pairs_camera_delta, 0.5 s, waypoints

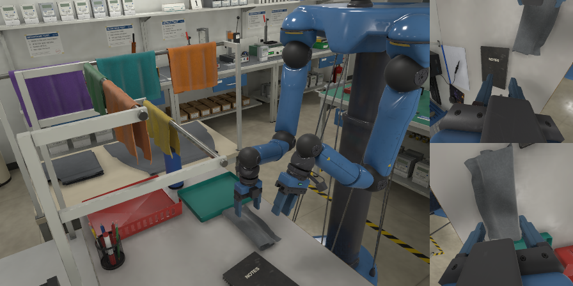R 124 252 1185, 2 90 43, -86 23 -46, 76. L 210 214 984, -33 92 22, 79 14 59, 36. Base. Camera 834, -5 -89 -45

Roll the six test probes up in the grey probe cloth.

R: position x=-6 y=+21 z=-23 rotation rx=+1.3 ry=+0.9 rz=-1.9 grip=+6 | L: position x=-26 y=-22 z=-34 rotation rx=-2.0 ry=-1.4 rz=+3.3 grip=+4
